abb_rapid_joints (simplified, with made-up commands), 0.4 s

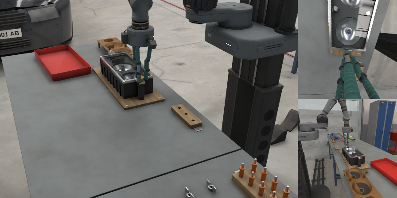R joints 10 -11 27 139 -5 17 39, 470 -26 114, 1 0 -100, -67 -75 0, 25. Torso joints 867. Base. Camera 946 1074 667, -37 -80 -48, -91 42 0
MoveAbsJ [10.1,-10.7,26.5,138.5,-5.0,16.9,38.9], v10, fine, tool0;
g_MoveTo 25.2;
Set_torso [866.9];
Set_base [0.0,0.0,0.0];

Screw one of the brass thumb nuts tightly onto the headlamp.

MoveAbsJ [0.6,4.4,26.4,139.0,-4.6,16.5,89.4], v200, fine, tool0;
g_MoveTo 17.0;
